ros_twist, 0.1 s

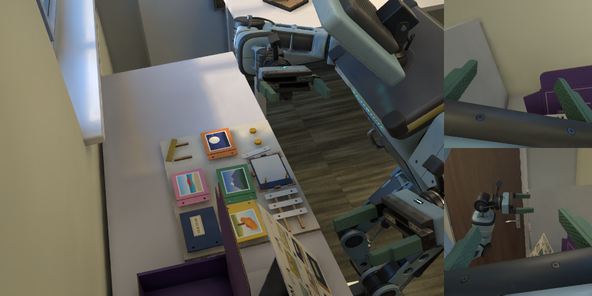R 387 90 1253, 0 97 23, 99 -3 15, 110. L 430 464 1247, 99 7 -8, 3 -90 -44, 110. Base. Camera 693 872 1855, -12 -74 -66, -97 23 -8

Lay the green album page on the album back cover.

right_twist: {linear: {x: 0.032, y: -0.078, z: -0.092}, angular: {x: -0.07, y: -0.22, z: 0.25}}
right_gripper: {position: 0.110}
left_twist: {linear: {x: 0.000, y: 0.000, z: 0.000}, angular: {x: 0.00, y: 0.00, z: 0.00}}
left_gripper: {position: 0.110}
cmd_vel: {linear: {x: 0.000, y: 0.000}, angular: {z: 0.00}}
